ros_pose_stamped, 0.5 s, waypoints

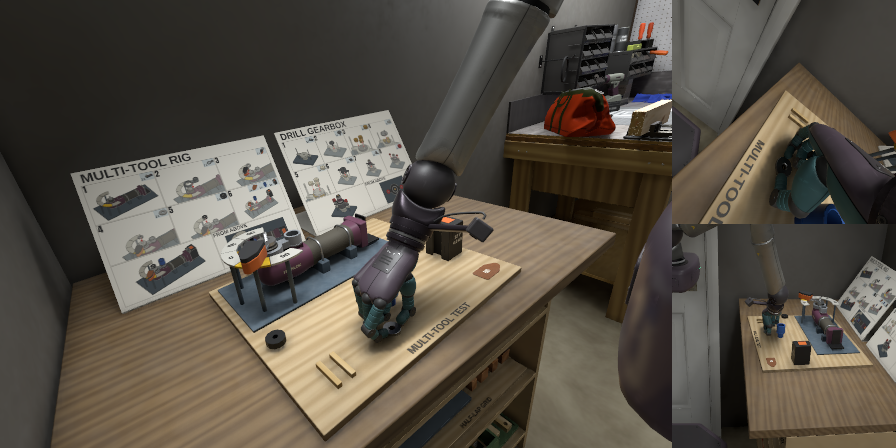R 421 70 9, 0 0 -100, -13 99 0, 13, tips 17 26 106, 18 65 108, 6 43 73, -10 40 65, -22 39 59. Base. Camera 106 313 373, 81 -44 -40, -52 -85 -12
pose: {position: {x: 0.4210, y: 0.0699, z: 0.0087}, orientation: {x: -0.064, y: 0.998, z: 0.001, w: 0.002}}
gripper: {position: 0.0130}
thumb: {thumb_x: 0.0171, thumb_y: 0.0260, thumb_z: 0.1063}
index: {index_x: 0.0175, index_y: 0.0646, index_z: 0.1076}
middle: {middle_x: 0.0060, middle_y: 0.0434, middle_z: 0.0734}
ring: {ring_x: -0.0100, ring_y: 0.0402, ring_z: 0.0655}
little: {little_x: -0.0215, little_y: 0.0393, little_z: 0.0591}
base: {forward: 0.0000, left: 0.0000, turn_left: 0.000}

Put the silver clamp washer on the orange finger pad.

pose: {position: {x: 0.4209, y: 0.0700, z: 0.0162}, orientation: {x: -0.064, y: 0.998, z: 0.001, w: 0.002}}
gripper: {position: 0.0000}
thumb: {thumb_x: 0.0176, thumb_y: 0.0299, thumb_z: 0.1054}
index: {index_x: 0.0185, index_y: 0.0597, index_z: 0.1062}
middle: {middle_x: 0.0060, middle_y: 0.0435, middle_z: 0.0682}
ring: {ring_x: -0.0099, ring_y: 0.0401, ring_z: 0.0599}
little: {little_x: -0.0209, little_y: 0.0393, little_z: 0.0546}
base: {forward: 0.0000, left: -0.0002, turn_left: 0.000}
